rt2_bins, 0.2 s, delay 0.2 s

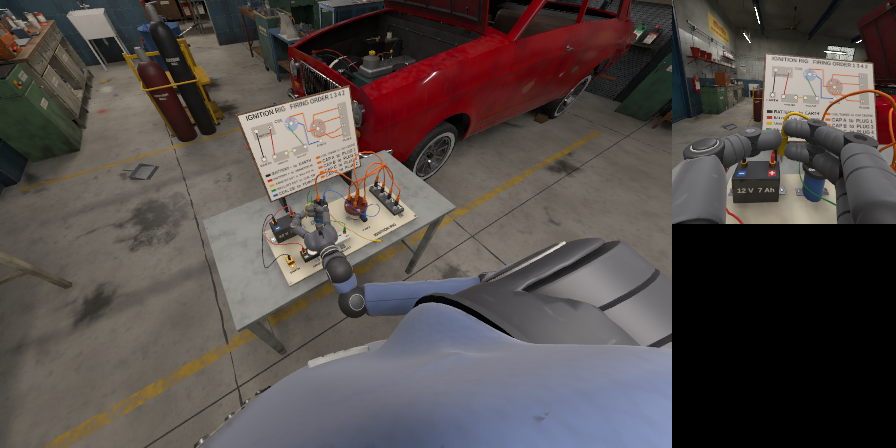R 647 -166 1115, 100 2 -1, 2 -100 0, 1, tips 0 -14 159, 15 8 160, -15 11 161. Base. Camera 121 -38 1722, 56 -26 -79, -43 -90 0

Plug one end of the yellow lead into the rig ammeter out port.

0 131 125 138 128 130 126 255 128 128 128 128 128 128 128 128 128 128 128 128
